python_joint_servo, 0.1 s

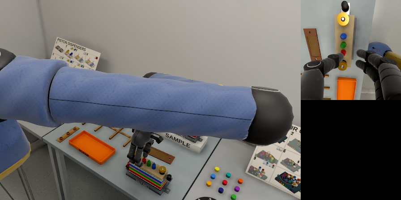R joints 94 66 -118 132 -70 -16 -27, 498 -370 151, 1 0 -100, -100 1 -1, 31, tips 0 -30 180, 15 23 178, -15 24 178. Torso joints 903. Base. Camera -131 -750 948, 72 41 -56, 54 -84 7
arm.servo_j([1.643, 1.146, -2.067, 2.299, -1.215, -0.273, -0.464])
arm.gripper.move(0.031)
arm.move_thumb(0.000, -0.030, 0.180)
arm.move_index(0.015, 0.023, 0.178)
arm.move_middle(-0.015, 0.024, 0.178)
torso.move(0.903)
base.move(0.000, 0.000, 0.000)

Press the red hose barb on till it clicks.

arm.servo_j([1.654, 1.140, -2.058, 2.303, -1.235, -0.247, -0.449])
arm.move_thumb(0.000, -0.029, 0.179)
